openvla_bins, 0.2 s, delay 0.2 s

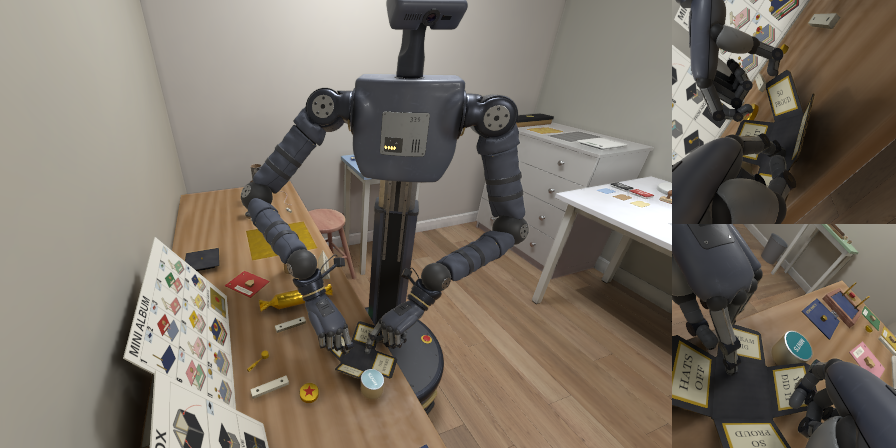R -3 305 832, 3 89 45, 60 35 -72, 32, tips 14 14 107, 16 78 107, 6 44 74, -10 40 66, -21 39 60. L 144 326 859, -5 98 21, 93 -3 37, 0, tips 33 -78 95, 28 -109 121, 5 -40 64, -10 -37 59, -22 -37 55. Base. Camera 711, 0 -87 -49

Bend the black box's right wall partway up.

126 122 126 128 128 128 76 128 128 128 128 128 128 128 128 128 128 128 128 128 128 128 128 128 128 128 128 128 0 128 128 128 128 128 128 128 128 128 128 128 128 128 128 128 128 128 128
